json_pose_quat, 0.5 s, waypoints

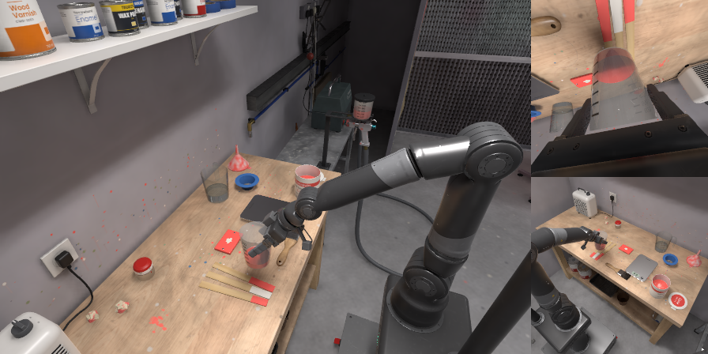R 542 135 186, 64 17 -75, -13 99 11, 95. Camera 244 702 876, 35 -74 -58, -91 -40 -3
{"arm": {"position": [0.542, 0.135, 0.186], "rotation": [0.346, -0.043, 0.934, 0.074], "gripper": 0.095}}

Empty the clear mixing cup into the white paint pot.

{"arm": {"position": [0.536, -0.014, 0.210], "rotation": [0.335, 0.033, 0.937, 0.092], "gripper": 0.091}}
